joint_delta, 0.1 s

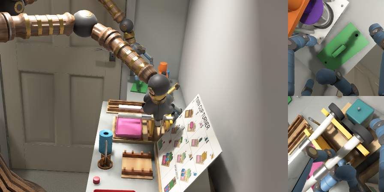R joints -39 92 111 84 -64 -91 43, 798 -65 116, 12 58 -80, -1 -81 -59, 14, tips 0 -15 178, 109 0 179, 0 19 179, 26 0 113. L joints 60 113 -133 98 -73 28 -75, 730 514 98, 34 -6 -94, -16 -99 0, 192, tips 0 107 179, 72 0 179, 0 -104 179, 26 0 114. Torso joints 360. Base. Camera 627 -1335 826, 7 90 -43, 100 -3 9

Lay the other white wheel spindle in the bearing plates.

R500495502499504502498486t500509495i500500500m500485492r500500500 L500500500500500500500501t500501500i501500500m500500500r500500500 B500500500
